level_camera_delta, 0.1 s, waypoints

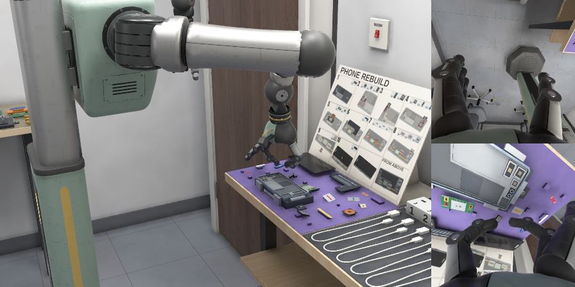R 164 584 1414, 5 99 16, -80 -5 59, 17, tips 0 -18 129, 23 102 129, 0 17 130, -23 102 129. L -112 376 1776, 0 100 0, 40 0 -92, 126, tips 0 76 145, 23 -74 147, 0 -74 147, -23 -74 147. Base. Camera 632, -2 34 94, 100 4 0

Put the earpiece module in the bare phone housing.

R521508513508572491499t500499500i500500500m500500501r500500500 L500501499500500500500 B500500500
